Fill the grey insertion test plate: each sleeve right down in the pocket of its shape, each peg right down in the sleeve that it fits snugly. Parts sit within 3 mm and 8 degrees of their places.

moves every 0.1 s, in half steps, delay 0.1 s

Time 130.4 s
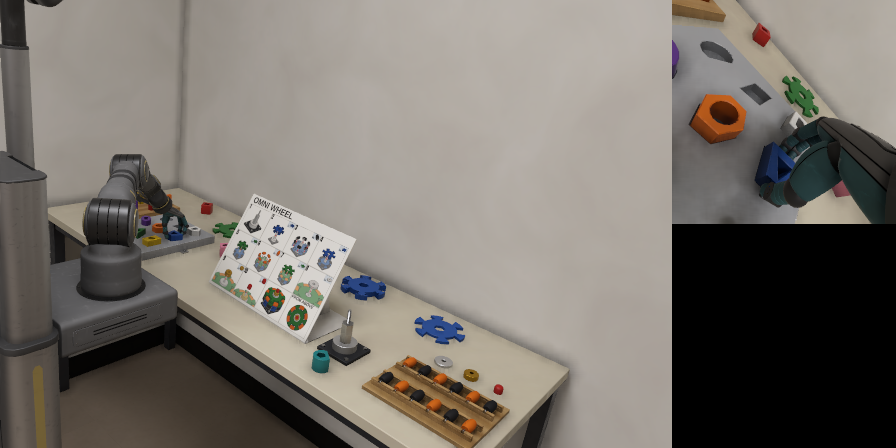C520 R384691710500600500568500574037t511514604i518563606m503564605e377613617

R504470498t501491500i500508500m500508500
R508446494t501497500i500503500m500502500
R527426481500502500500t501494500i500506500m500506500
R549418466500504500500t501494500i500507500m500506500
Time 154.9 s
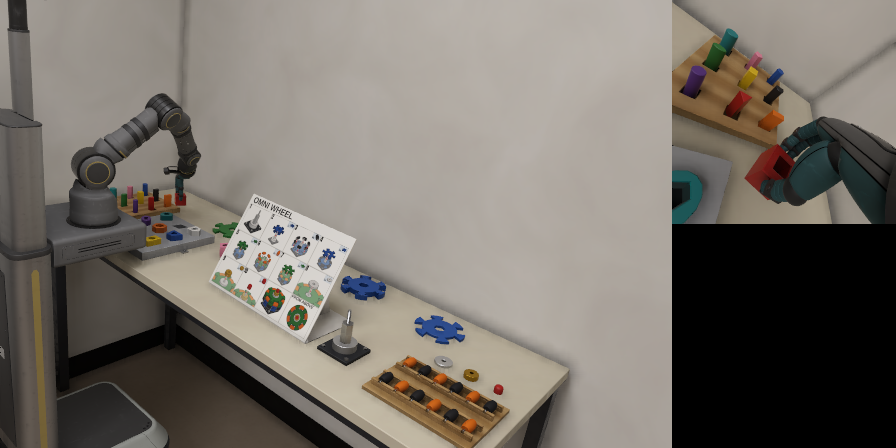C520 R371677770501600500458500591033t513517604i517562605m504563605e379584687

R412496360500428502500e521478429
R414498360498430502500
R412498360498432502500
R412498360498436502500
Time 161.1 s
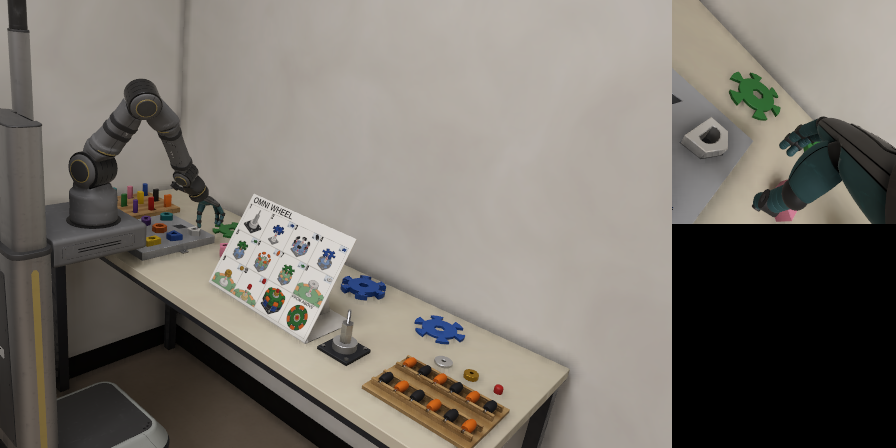C520 R414679711499600500574501567058t513504605i518574606m503574605e376570647

R575514465498572498500
R569518469498564498500
R555526476500546498500e538530506
R539534482500532498500e542536500
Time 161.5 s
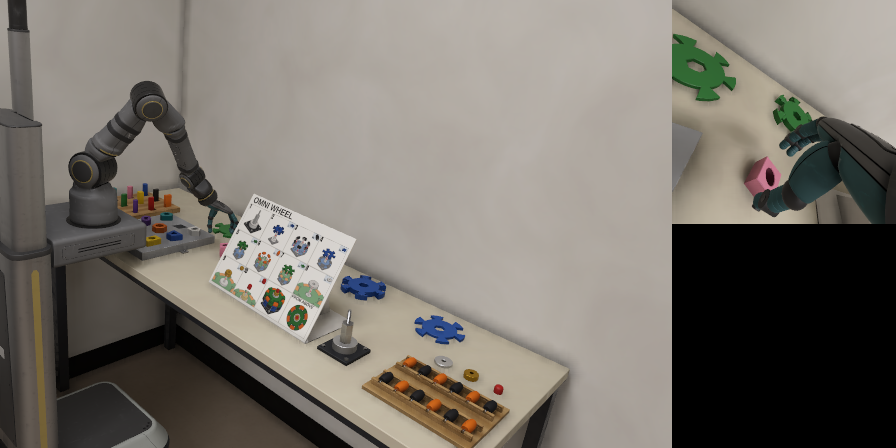C520 R426681705499600500594501533058t513504605i518574606m503574605e379572651

R522528489e532530495
hold
R504506500500502500500
hold
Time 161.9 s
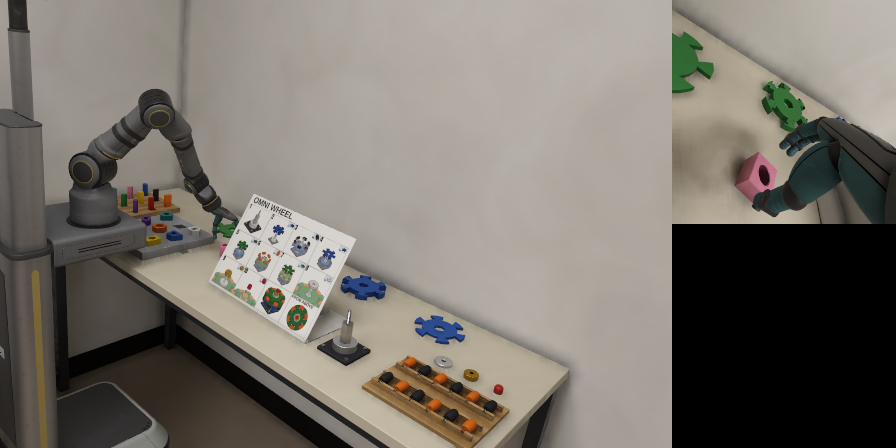C520 R429685703500600500597500523058t513504605i518574606m503574605e384576651

hold
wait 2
R500518500t500503500i500498500m500497500
R500534500500502500500t500505500i500496500m500495500
R500548500i500496500m500495500
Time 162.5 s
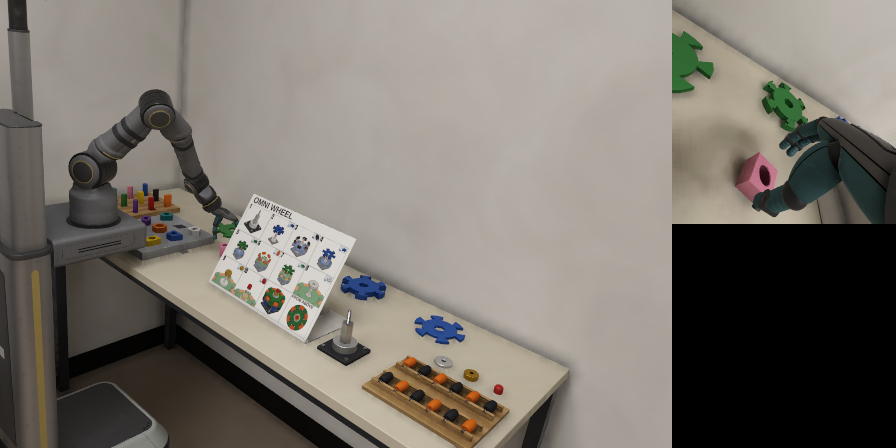C520 R429686704500600500597500523056t513505605i518573605m503573605e386578651

R500546500t500502500i500499500m500499500
R500532500t500509500i500495500m500497500
Rt500502500i500499500m500499500
Rt500509499i500494499m500496499
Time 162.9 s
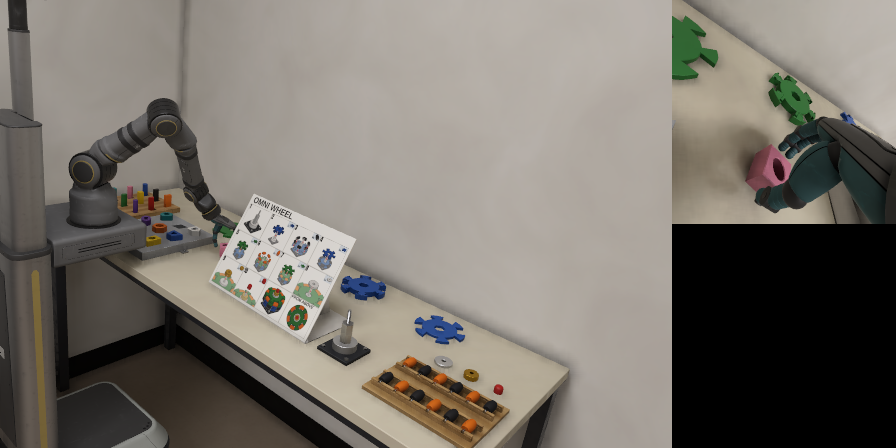C520 R429693703500600500597500522048t513509605i517570606m503570605e390582651

R500500500t500497500i500501500m500501500
Rt500497500m500501500
hold
Rt500507500i500493500m500494500
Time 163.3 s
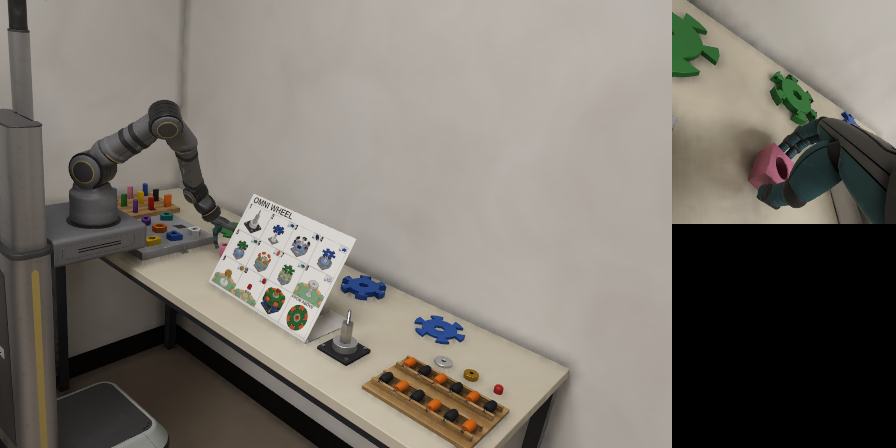C520 R429694703500600500597500522046t513511605i518569605m503569605e391583651

Rt500512500i500488500m500488500
Ri500488500m500488500
Rt500505499i500497499m500499499
Rt501513497i500494498m500499499
